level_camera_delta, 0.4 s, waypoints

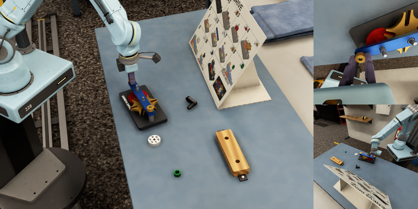R -157 985 1255, 0 100 0, 28 0 -96, 22. Camera 1064, -5 66 75, 100 7 0

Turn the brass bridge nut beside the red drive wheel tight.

R489502502500601501478
